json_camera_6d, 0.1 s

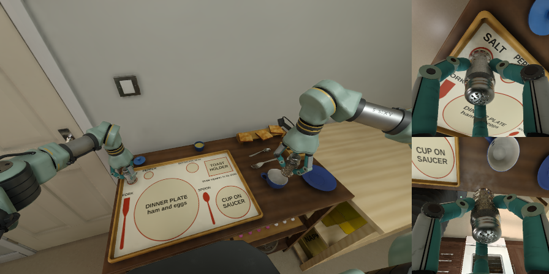R 279 92 537, 0 76 65, 99 10 -13, 32, tips 0 -17 145, 22 16 146, -23 16 146. L -350 169 723, 0 76 65, 9 -65 76, 33, tips 0 23 146, 21 -13 146, -22 -13 146. Base. Head -15 40. Camera 651, 0 -76 -65
{"right": {"position": [0.279, 0.092, 0.537], "rotation": [0.164, -0.639, 0.751, 0.986, 0.104, -0.127], "gripper": 0.032, "thumb": [0.000, -0.017, 0.145], "index": [0.022, 0.016, 0.146], "middle": [-0.023, 0.016, 0.146]}, "left": {"position": [-0.350, 0.169, 0.723], "rotation": [-0.996, -0.059, 0.066, 0.088, -0.646, 0.758], "gripper": 0.033, "thumb": [0.000, 0.023, 0.146], "index": [0.021, -0.013, 0.146], "middle": [-0.022, -0.013, 0.146]}, "base": [0.000, 0.000, 0.000], "head": [-0.270, 0.698]}

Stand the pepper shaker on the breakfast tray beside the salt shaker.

{"right": {"position": [0.278, 0.091, 0.539], "rotation": [0.173, -0.638, 0.751, 0.985, 0.110, -0.133], "gripper": 0.017, "thumb": [0.001, -0.010, 0.142], "index": [0.000, 0.009, 0.136], "middle": [-0.001, 0.009, 0.136]}, "left": {"position": [-0.350, 0.168, 0.723], "rotation": [-0.996, -0.059, 0.066, 0.088, -0.646, 0.758], "gripper": 0.018, "thumb": [0.001, 0.017, 0.143], "index": [0.012, -0.007, 0.142], "middle": [-0.012, -0.009, 0.142]}, "base": [0.000, 0.000, 0.000], "head": [-0.270, 0.696]}
